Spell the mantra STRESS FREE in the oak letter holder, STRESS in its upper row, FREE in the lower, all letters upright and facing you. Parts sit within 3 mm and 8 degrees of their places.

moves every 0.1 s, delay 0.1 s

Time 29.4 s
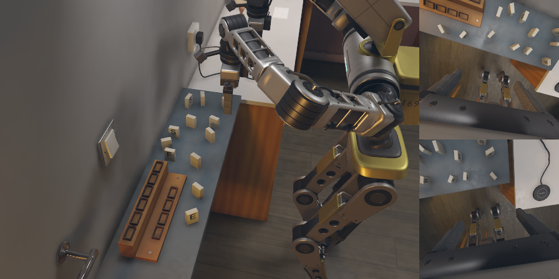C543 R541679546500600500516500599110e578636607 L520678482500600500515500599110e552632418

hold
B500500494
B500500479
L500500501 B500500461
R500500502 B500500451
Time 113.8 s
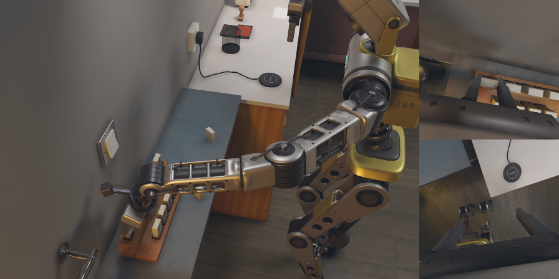C543 R578679579500600500531500595110e624643630 L452723406459591509521500598032e546665406

L500504500
hold
hold
hold
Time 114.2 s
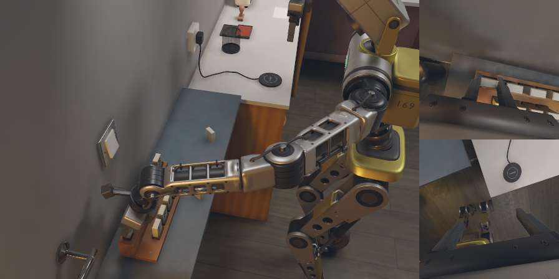C543 R578679579500600500531500595110e624643630 L452724406459591509521500598032e546665406

L500500500500500500510
L500500500500500500507
hold
hold
L500495500
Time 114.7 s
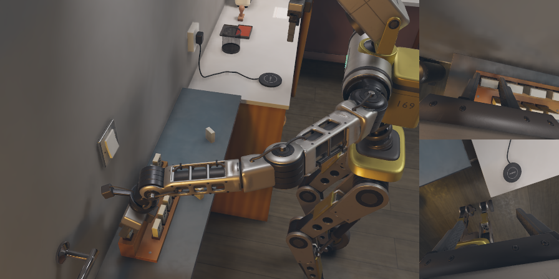C543 R578679579500600500531500595110e624643630 L452724406459591509521500598039e546665406

L500487500
L504475498
L511463496
L522463489500500500531
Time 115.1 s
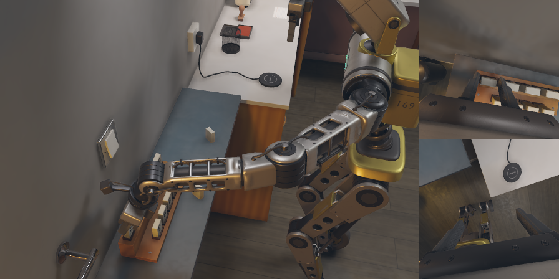C543 R578679579500600500531500595110e624643630 L452719406459591509521500598039e547663405

L534475479
L539486467
L538488457
L534486450
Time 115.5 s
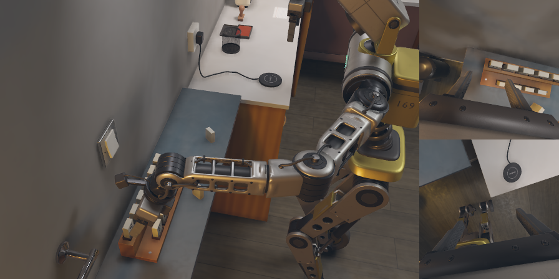C543 R578679579500600500531500595110e624643630 L467706395459591509521500598070e563661391

L531485446500500500500
L527486445
L525486447
L521488456
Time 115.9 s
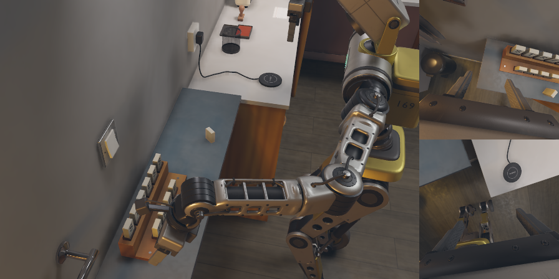C543 R578679579500600500531500595110e624643630 L480700372459591509521500598070e571663387

L514492470
L507496484
L502498494
hold
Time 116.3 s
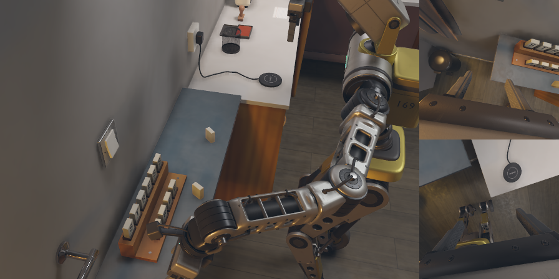C543 R578679579500600500531500595110e624643630 L486697361459591509521500598070e571662387

hold
hold
hold
hold
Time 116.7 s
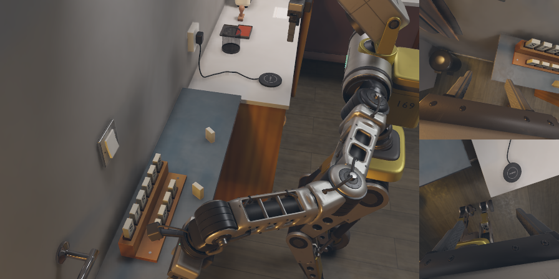C543 R578679579500600500531500595110e624643630 L485697361459591509521500598070e571662387

hold
hold
hold
hold
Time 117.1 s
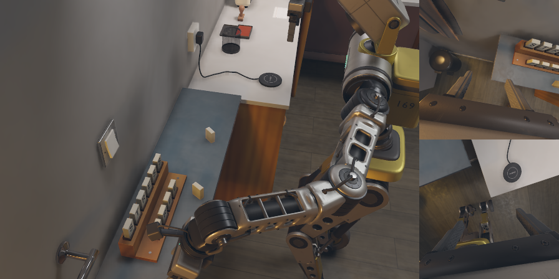C543 R578679579500600500531500595110e624643630 L485697361459591509521500598070e571662387

done
